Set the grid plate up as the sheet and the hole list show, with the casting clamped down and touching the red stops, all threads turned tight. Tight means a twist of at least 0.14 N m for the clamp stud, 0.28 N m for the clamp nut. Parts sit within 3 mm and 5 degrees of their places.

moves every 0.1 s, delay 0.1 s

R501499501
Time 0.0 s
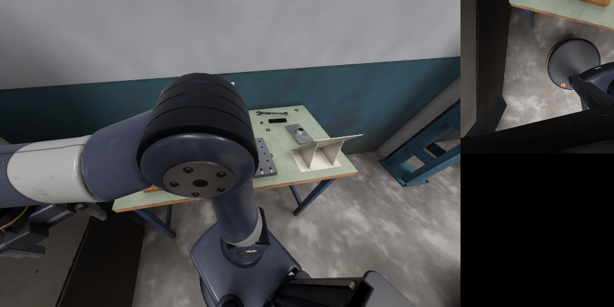C551 R409600272501600500579499562110e492528278 E462550

B501499496
B502497485
R501500501 B504494470
B506491456
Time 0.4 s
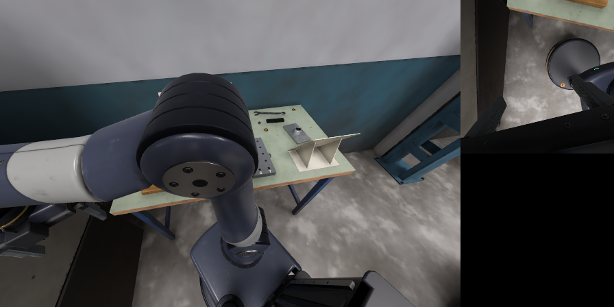C551 R409600273501600500579499562110e492528278 E462550

B508488445
B509487437
B509486432
B509485428
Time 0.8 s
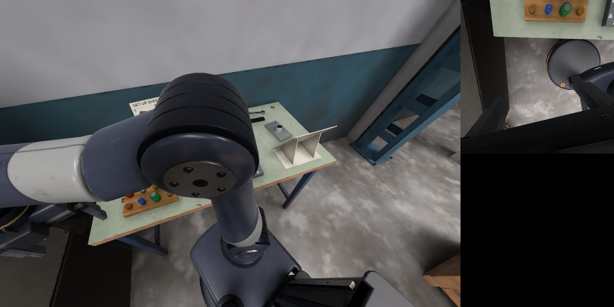C551 R409600273501600500579499562110e492528276 E462550

B509485431
B509486435
B507488443
B506491453
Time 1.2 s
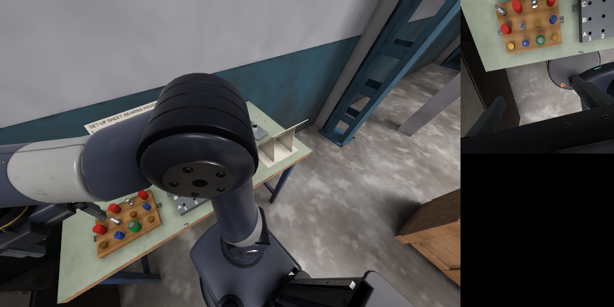C551 R409600272501600500579499562110e492528276 E462550

B505493466
B503496480
hold
hold
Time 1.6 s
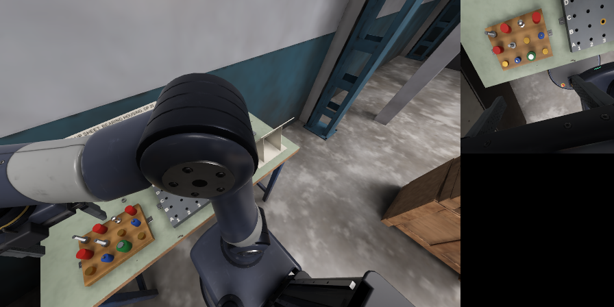C551 R409600272501600500579500562110e492528277 E462550

hold
hold
E501500
E514502
E541506
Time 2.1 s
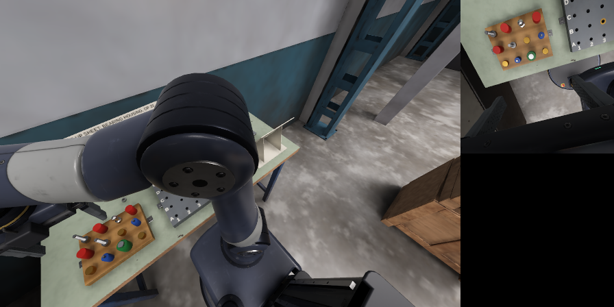C551 R409600273501600500579499562110e492528278 E462550

E574510
E598514
E605514
E590512
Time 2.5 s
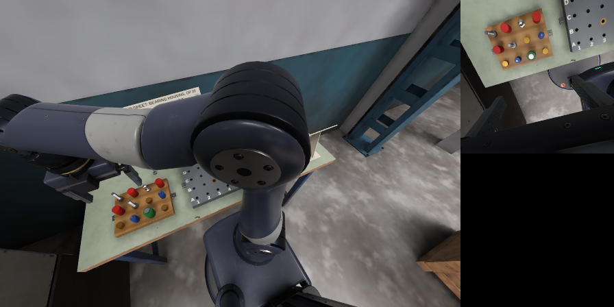C553 R426599299501600500594499534110e507527278 E480553

E559508
hold
hold
hold
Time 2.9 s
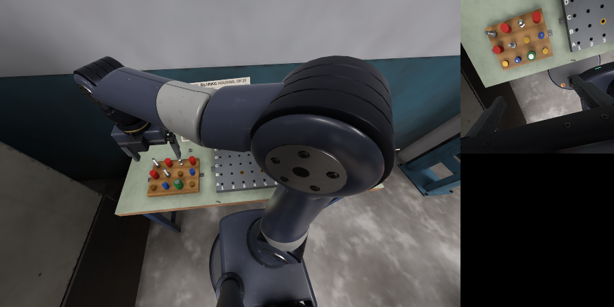C555 R445599316501600500600499509110e518527275 E495555

hold
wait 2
R503500501500500500460
R504502502500500500460
R506513504500500500460
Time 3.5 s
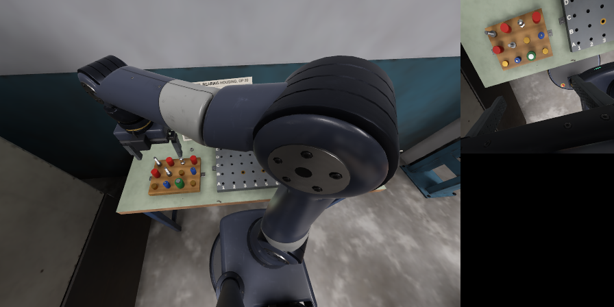C555 R446599316501600500600499509105e519527275 E495555

R508527505500500500460
R509537507500500500460
R510543507500500500460
R511545507
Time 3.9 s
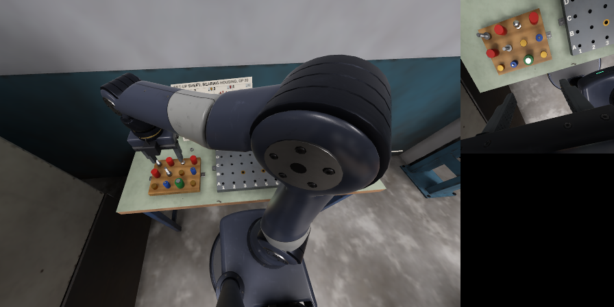C555 R449610318501600500600499509069e518527276 E495555

R511546508
R511545508
R510545507
R509542506501500501500
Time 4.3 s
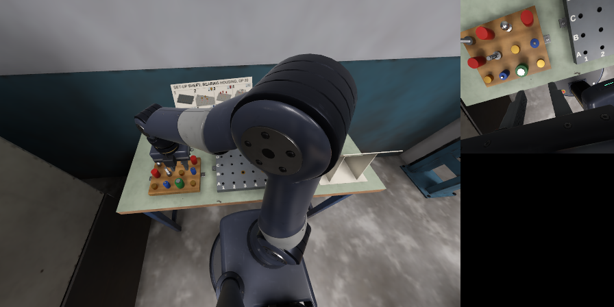C555 R453630322501600499600499508038e513529280 E495555

R507536505
R506528503
R504519502
R502509500
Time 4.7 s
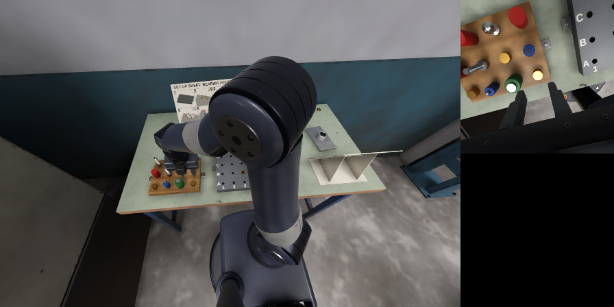C555 R456646324500600500600500508038e507531286 E495555

R501502500
hold
R501499500
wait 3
R502498500
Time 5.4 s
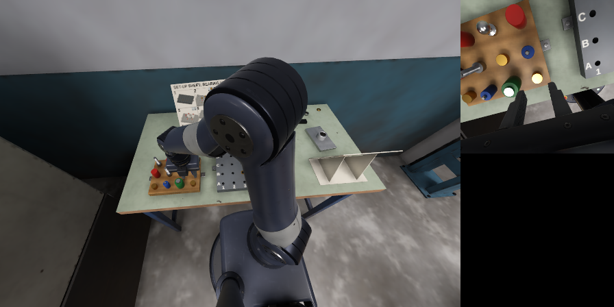C555 R456649324500600500600500508038e506532287 E495555

hold
hold
hold
R501510499
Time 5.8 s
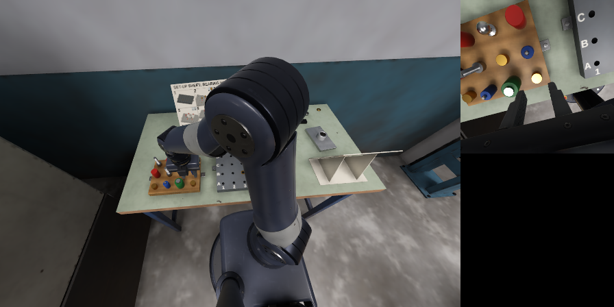C555 R457648324500600500600500508038e506532287 E495555

R500520499
R500527500
R501530500
R501527499500500500500
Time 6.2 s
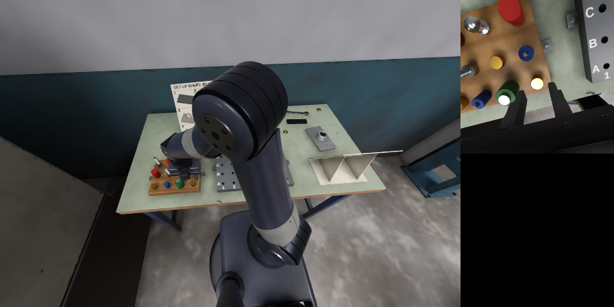C555 R456658324500600500600500508038e502534290 E495555

R501522499
R501515500
R501511500
R501506500
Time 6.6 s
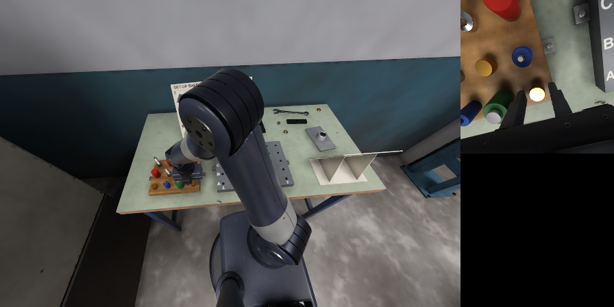C555 R457667324501600500600499508038e496538294 E495555

hold
hold
R501499499500500500462
hold
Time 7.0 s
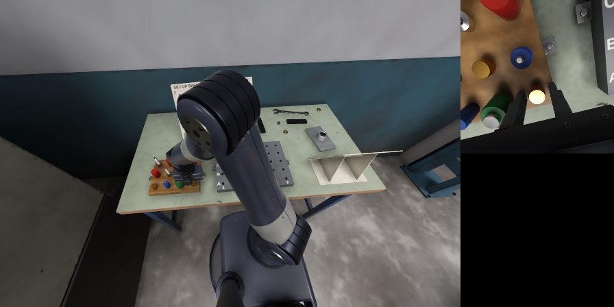C555 R457668324501600500600499508037e495539295 E495555

hold
hold
R501497500
R501487500
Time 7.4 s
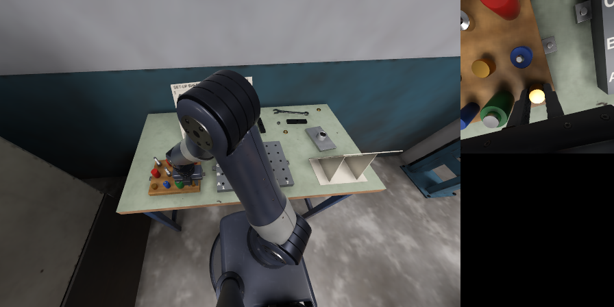C555 R457668324501600500600499508024e495539295 E495555

R503475501
R513472504
R525477508
R538486513
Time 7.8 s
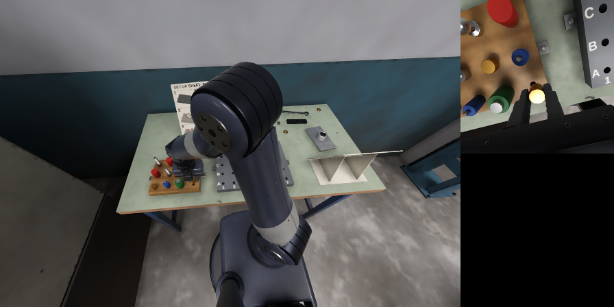C555 R460659325500600500600500509024e501535292 E495555

R547494517
R551498518
R550500517
R551500518
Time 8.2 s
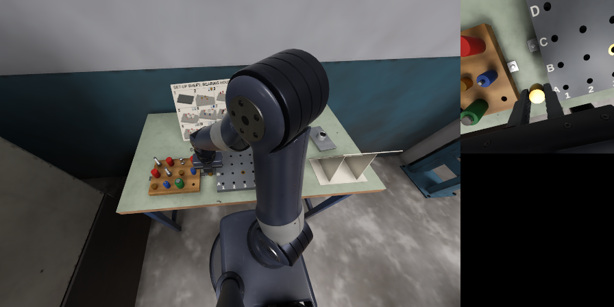C555 R480656332500600500600500508024e512531291 E495555

R551500518
R551500518
R551500518
R551500518
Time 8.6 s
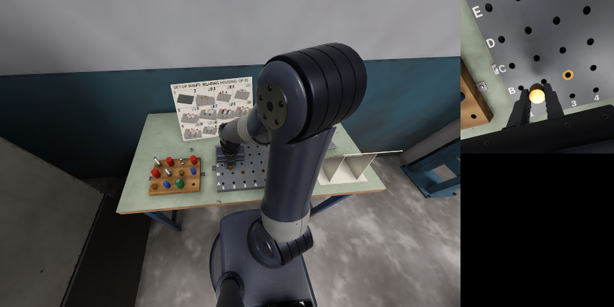C555 R502656340500600500600500508024e521530293 E495555

R550501518
R552501518
R550501518
R547502517
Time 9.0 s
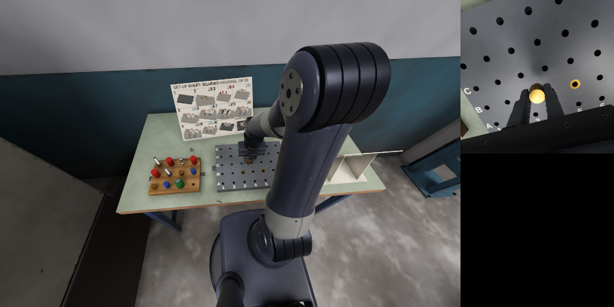C555 R524657347499600500600501508024e529530296 E495555

R541505515
R528510510
R515513506
R506509502
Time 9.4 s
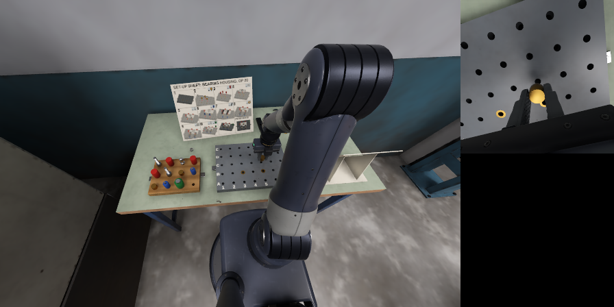C555 R538660353500600500600500508024e536532302 E495555

R501502500500500499500
hold
hold
hold
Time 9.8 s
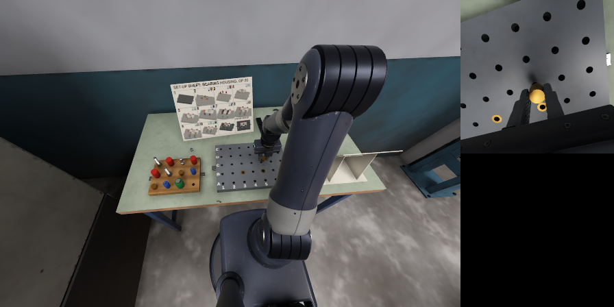C555 R539661353501600500600499508024e536534304 E495555

hold
R500500500
R498501499
R497502499
R499503499
R500504500500501501500
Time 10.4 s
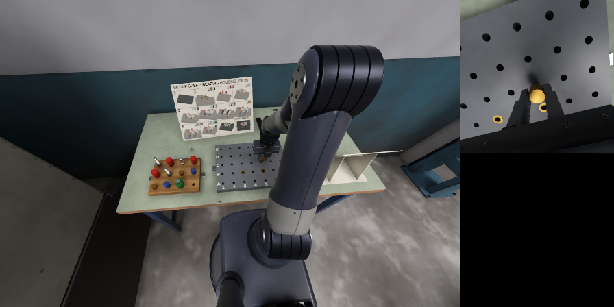C555 R538662353501600500600499508024e536534305 E495555

R500504500
R501504499
R501504499
R500505500
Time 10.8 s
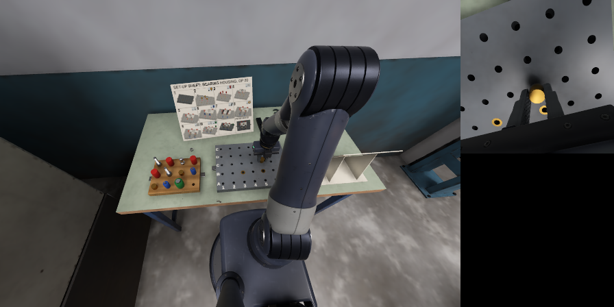C555 R538664353500600499600500508024e536535307 E495555

R500505500
R501504500
R501504500
R500503500
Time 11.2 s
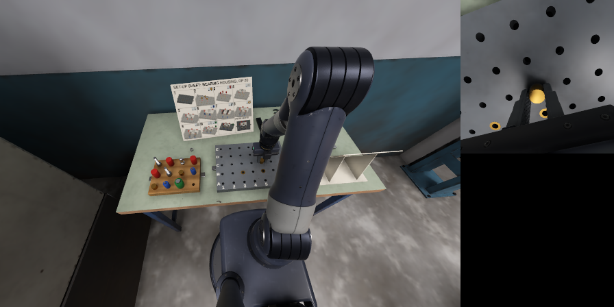C555 R538667353500600499600500508024e536536309 E495555

hold
hold
R500499500
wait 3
R501500500500500500514
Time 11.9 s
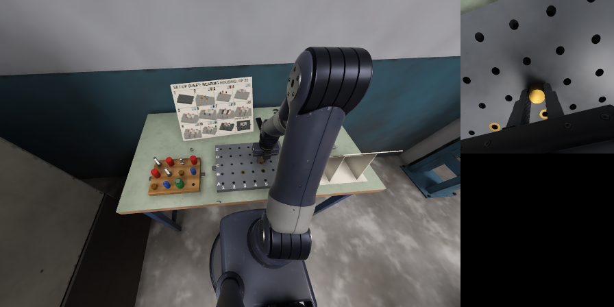C555 R538667353500600499600500508024e536536309 E495555

hold
R500500499
hold
R500495499
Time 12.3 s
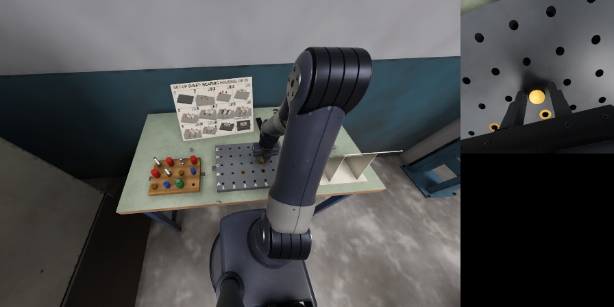C555 R538667353500600499600500508038e536536309 E495555

R500484499
R496473498
R485466497
R472468495
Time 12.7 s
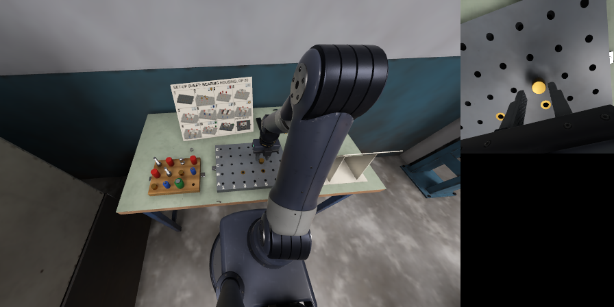C555 R536659353500600499600500508038e536533303 E495555

R460476493
R454487492
R451494492
R450498492
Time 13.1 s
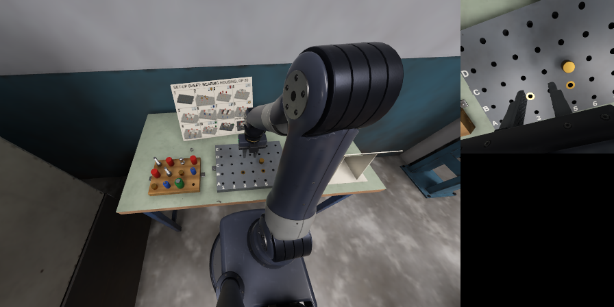C555 R519650350501600500600499508038e530529293 E495555

R449500491
R448501491
R449501491
R449501492
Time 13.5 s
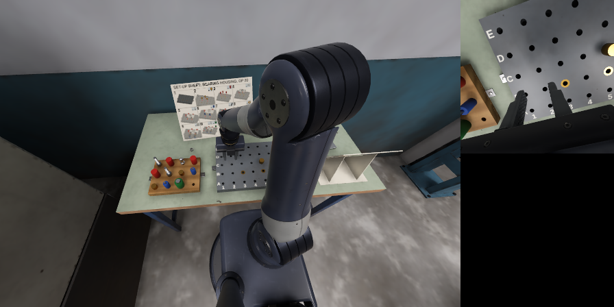C555 R496650346501600500600499508038e522530293 E495555

R449501492
R450500491
R450500491
R450501491
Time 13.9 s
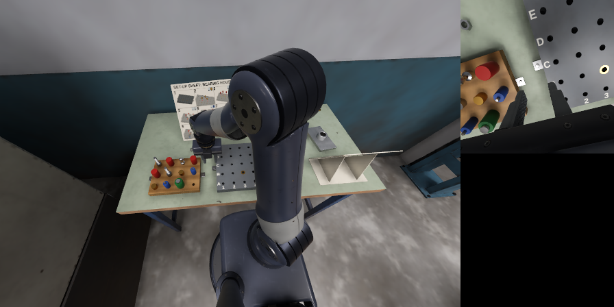C555 R474650343501600500600499508038e513532294 E495555

R450503492
R450506492
R452512492
R460520493
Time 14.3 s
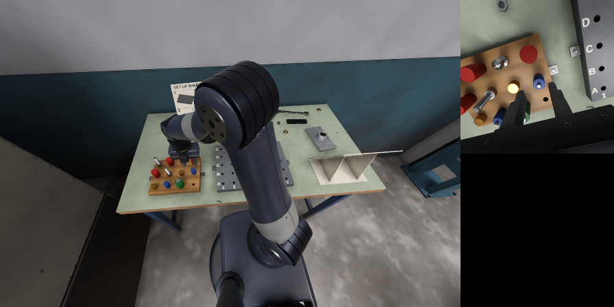C555 R452652339501600500600499508038e501537296 E495555

R473529495501499501500
R485533498
R495527499
R500518500
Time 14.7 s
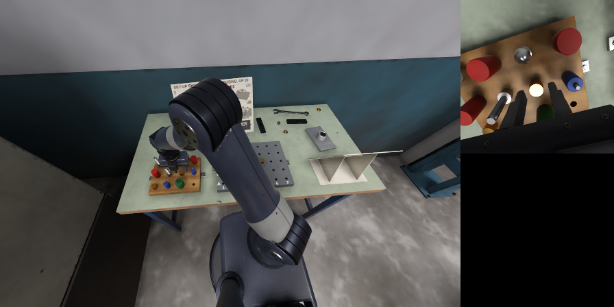C555 R441665337501600500600499508038e489545300 E495555

hold
R501501500
hold
hold
R501500499500500500462
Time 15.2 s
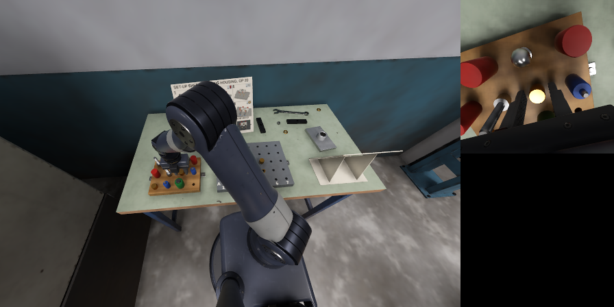C555 R441668337500600500600500508038e487547302 E495555

hold
R501499500
hold
hold
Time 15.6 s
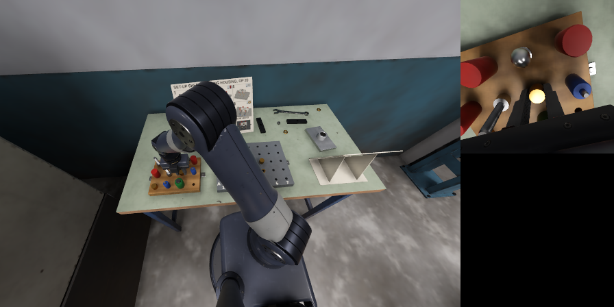C555 R441668337501600500600499508024e487547302 E495555

hold
R501494499
R501480499
R505467501
R515460504
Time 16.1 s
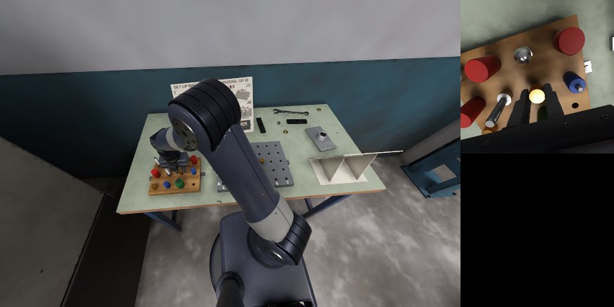C555 R441662337500600500600500508024e489545301 E495555

R527461508
R540472512
R548485515
R552494517
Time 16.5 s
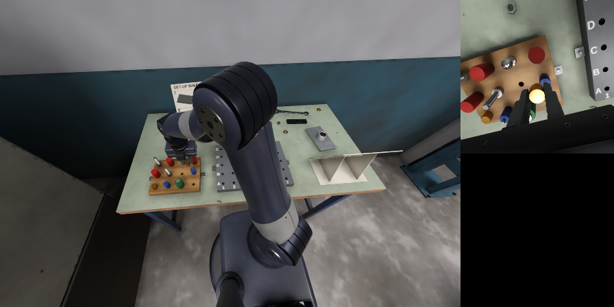C555 R454649342500600500600500508024e501537296 E495555

R552501516
R553504516
R553505517
R553505517
